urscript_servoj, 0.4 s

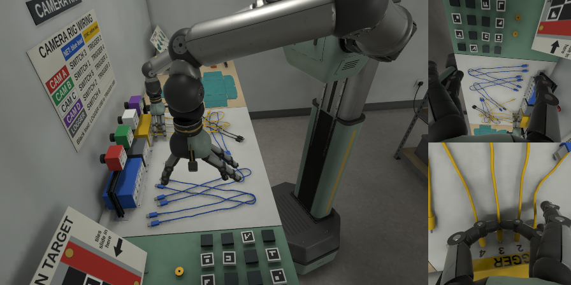R joints 70 35 -100 34 -63 14 20, 614 -436 30, 1 11 -99, 31 94 11, 0, tips 0 -10 130, 23 78 145, 0 7 131, -23 79 144. L joints 118 27 -131 73 -70 31 -67, 644 280 335, 1 0 -100, 94 -33 1, 126, tips 0 76 145, 23 -102 129, 0 -74 147, -23 -102 129. Torso joints 813. Base. Camera 748 715 791, -27 -74 -62, -92 38 -5
servoj([1.2170, 0.6135, -1.7410, 0.5875, -1.0976, 0.2495, 0.3544]) # right
rq_move(255) # right
set_thumb([0.000, -0.010, 0.130]) # right
set_index([0.023, 0.078, 0.145]) # right
set_middle([0.000, 0.007, 0.131]) # right
set_ring([-0.023, 0.079, 0.144]) # right
servoj([2.0512, 0.4748, -2.2817, 1.2665, -1.2300, 0.5386, -1.1693]) # left
rq_move(0) # left
set_thumb([0.000, 0.076, 0.145]) # left
set_index([0.023, -0.102, 0.129]) # left
set_middle([0.000, -0.074, 0.147]) # left
set_ring([-0.023, -0.102, 0.129]) # left
set_torso([0.813])
set_base([0.000, 0.000, 0.0000])

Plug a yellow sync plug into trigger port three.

servoj([1.2219, 0.5850, -1.7605, 0.5324, -1.0969, 0.2784, 0.3366]) # right
set_thumb([0.000, -0.005, 0.126]) # right
set_middle([0.000, -0.002, 0.126]) # right
set_ring([-0.023, 0.078, 0.144]) # right
servoj([2.0499, 0.4729, -2.2823, 1.2631, -1.2297, 0.5398, -1.1703]) # left
set_index([0.023, -0.102, 0.130]) # left
set_ring([-0.023, -0.102, 0.130]) # left
